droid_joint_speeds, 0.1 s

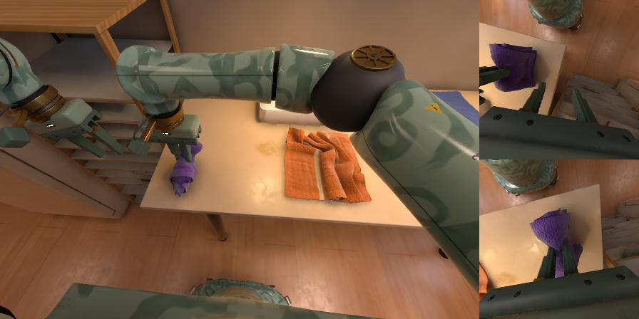R joints 112 -19 -96 67 130 -101 115, 456 174 109, -1 1 -100, -2 100 1, 14. L joints 91 83 -68 121 137 -104 73, 432 341 143, 1 -27 -96, -4 96 -27, 51. Torso joints 182. Base. Head 5 55. Camera 212 7 462, 57 5 -82, 9 -100 0

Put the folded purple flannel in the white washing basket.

[0.16, 0.03, 0.09, -0.03, 0.19, -0.15, 0.01, 0.93, 0.00, 0.00, 0.00, 0.00, 0.00, 0.00, 0.00, 0.54, 0.000, 0.000, 0.000, 0.00, 0.00, 0.00]
